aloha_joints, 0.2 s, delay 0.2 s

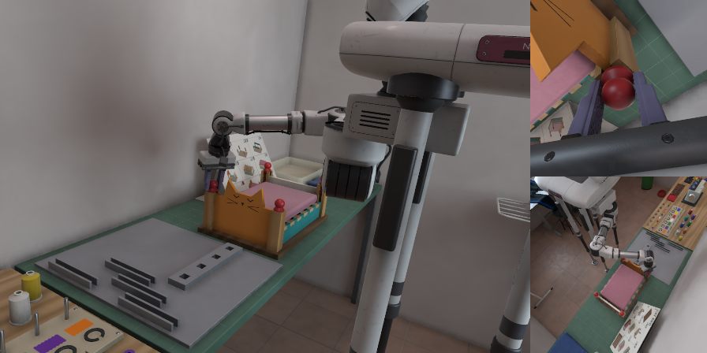R joints 74 100 -94 106 -92 78 -117, 735 -199 925, 18 -11 -98, 51 86 0, 32. Torso joints 635. Base. Camera 32 798 1318, 44 -86 -27, -87 -48 10
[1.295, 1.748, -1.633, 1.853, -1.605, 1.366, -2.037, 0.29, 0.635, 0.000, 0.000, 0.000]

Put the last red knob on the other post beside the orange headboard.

[1.295, 1.748, -1.634, 1.853, -1.606, 1.365, -2.037, 0.43, 0.634, 0.000, 0.000, 0.000]
